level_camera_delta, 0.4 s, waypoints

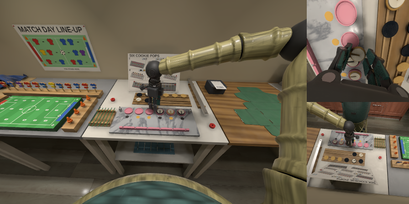R 8 438 479, 1 100 1, 41 -1 91, 42. Camera 503, 0 65 76, 100 0 0

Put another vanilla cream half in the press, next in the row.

R468501482500462501497
